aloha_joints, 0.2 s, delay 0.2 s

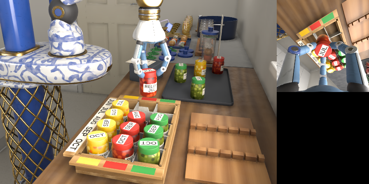R joints -6 40 -55 98 36 62 -3, 456 -258 169, 0 0 -100, 53 -85 0, 42, tips 0 -28 146, 25 15 146, -25 16 146. Torso joints 581. Base. Camera 612 -1012 427, -22 89 -39, 97 24 0
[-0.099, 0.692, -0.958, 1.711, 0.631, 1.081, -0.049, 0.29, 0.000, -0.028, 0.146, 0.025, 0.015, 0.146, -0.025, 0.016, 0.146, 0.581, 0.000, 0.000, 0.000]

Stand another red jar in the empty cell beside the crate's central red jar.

[0.049, 0.791, -0.950, 1.621, 0.705, 1.097, -0.049, 0.19, 0.000, -0.012, 0.140, 0.007, 0.002, 0.137, -0.007, 0.003, 0.137, 0.582, 0.000, 0.000, 0.000]
